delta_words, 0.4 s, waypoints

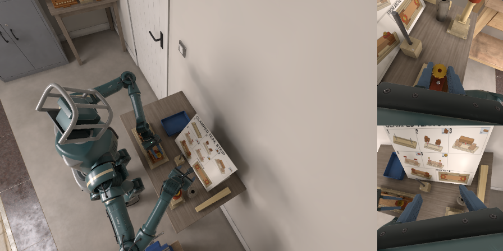R 100 1088 281, 37 79 49, 79 1 -61, 82. L -60 1260 440, 46 71 -53, -77 2 -64, 31. Base. Camera 2189, 9 88 46, 99 -10 0

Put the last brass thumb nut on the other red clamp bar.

R right 0 L left 4 down 3 near 7 cw 2 close 31 B500500500
